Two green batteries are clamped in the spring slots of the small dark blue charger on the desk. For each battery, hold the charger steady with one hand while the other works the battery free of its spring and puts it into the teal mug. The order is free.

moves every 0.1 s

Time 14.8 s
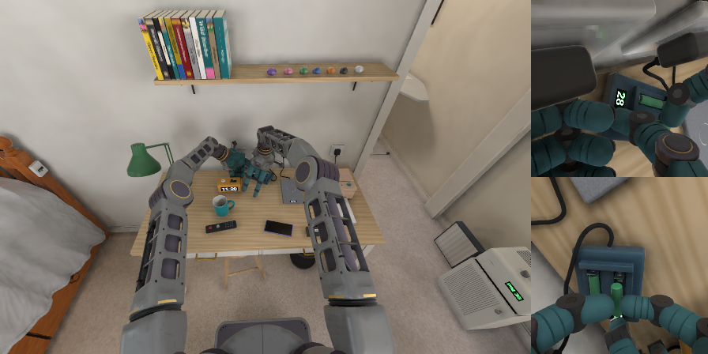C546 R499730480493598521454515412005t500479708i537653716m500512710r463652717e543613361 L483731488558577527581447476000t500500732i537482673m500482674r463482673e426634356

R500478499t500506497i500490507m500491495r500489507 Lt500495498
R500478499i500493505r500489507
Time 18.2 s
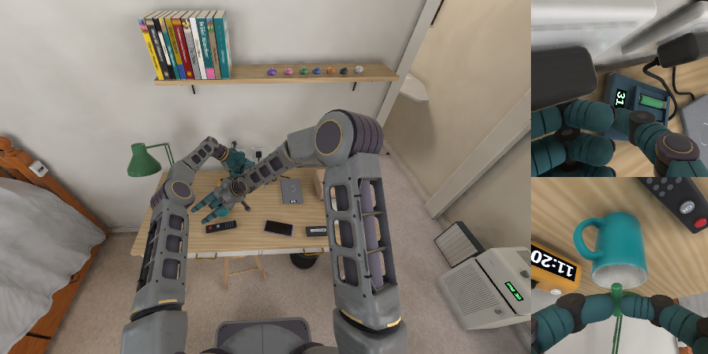C546 R444714419448577538441500419005t500479708i537637726m500513710r463637726e545562337 L483731488558577527581447476000t500500732i537482673m500482674r463482673e427635357

R501514498i500507496r500507496
R501511498i500505497r500505497
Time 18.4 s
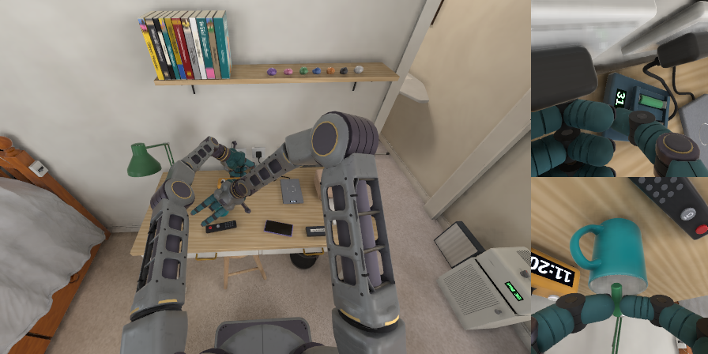C546 R444717419448577538441500419005t500479708i537641724m500512710r463641724e544564339 L483731488558577527581447476000t500500732i537482673m500482674r463482673e427635357

R502508499t500502499i500502499m500497499r500502499 Lt500496498
R501503499t500501500i500499501m500499500r500499500
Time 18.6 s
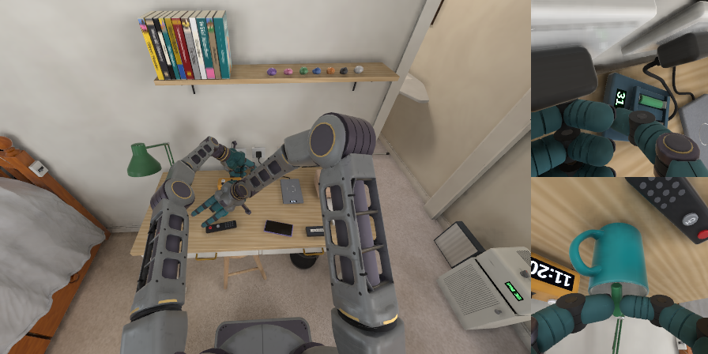C546 R445718419448577538441500419005t500479708i537642723m500512711r463642723e543565339 L483731488558577526581447476000t500500732i537482673m500482674r463482673e427635357

Rt500499500i500497502m500501500r500497502
Rt500498500m500502500
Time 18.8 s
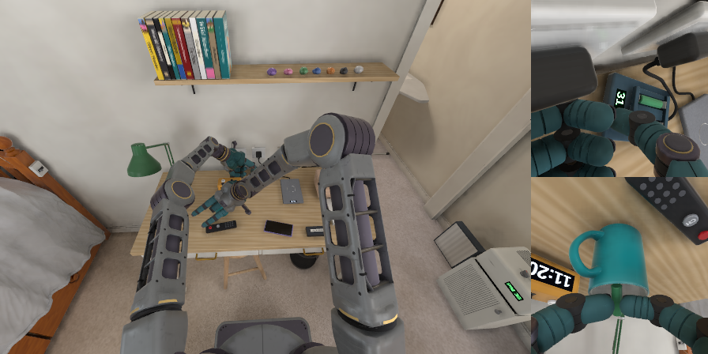C546 R444719419448577538441500419006t500479709i537641724m500513711r463640724e543565339 L483731488558577526581447476000t500500732i537482673m500482674r463482673e427635357

Rt500497500m500503500r500499501
Rt500494500i500508494m500508500r500509494
